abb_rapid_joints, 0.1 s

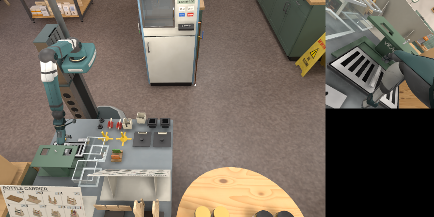R joints 89 61 93 -13 2, 83 -623 820, 2 -3 -100, -2 -100 3, 96, tips 16 -23 117, 21 116 118, 4 118 119. Torso joints 714. Base. Camera 831 -1327 2067, -7 64 -76, 100 5 -5
MoveAbsJ [89.4,61.2,92.9,-12.6,2.0], vmax, fine, tool0;
g_MoveTo 96.0;
Set_thumb [15.5,-23.5,117.3];
Set_index [21.2,116.3,118.1];
Set_middle [4.5,117.6,118.6];
Set_torso [713.8];
Set_base [0.0,0.0,0.0];

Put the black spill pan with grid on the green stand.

MoveAbsJ [89.4,55.8,100.6,-9.8,1.4], vmax, fine, tool0;
Set_thumb [15.4,-23.8,116.9];
Set_index [21.1,116.5,118.0];
Set_middle [4.5,117.6,118.5];
Set_base [0.1,0.0,0.0];
